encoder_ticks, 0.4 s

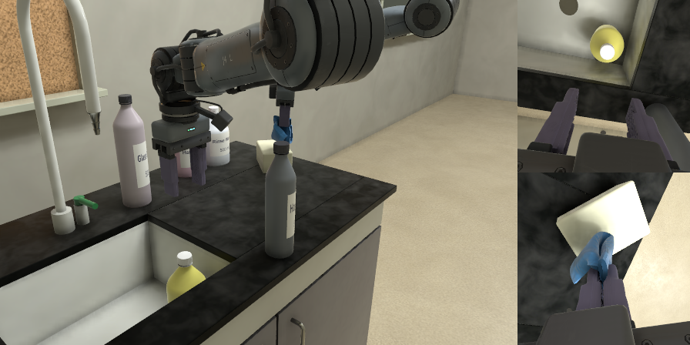R joints 0 18 -9 80 -10 -68 -14, 450 -349 157, 18 -20 -96, 54 -80 27, 7. L joints -19 5 -19 102 14 -82 6, 296 162 179, 0 0 -100, 0 -100 0, 55. Torso joints 786. Base. Camera -273 632 503, 59 -71 -39, -77 -64 0
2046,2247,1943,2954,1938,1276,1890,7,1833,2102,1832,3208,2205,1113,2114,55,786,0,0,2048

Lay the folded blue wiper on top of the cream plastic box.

2140,2305,1859,2853,1921,1367,1812,0,1833,2102,1832,3208,2205,1112,2114,55,786,0,0,2048
